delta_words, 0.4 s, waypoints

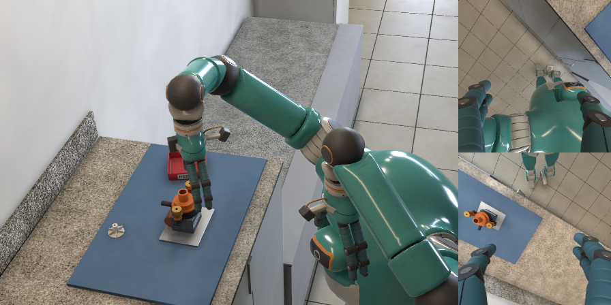R -134 996 1157, -1 100 0, 28 0 -96, 120, tips 0 -69 146, 12 68 147, -12 68 147. L 147 989 951, 0 100 0, -40 0 92, 126, tips 0 75 145, 12 -74 147, -12 -74 147. Base. Camera 2288, -4 62 78, 100 6 0

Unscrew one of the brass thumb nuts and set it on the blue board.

R left 13 down 45 away 79 cw 40 close 30t500513500i500482500m500482500 L away 1 tipaway 0 B500500500
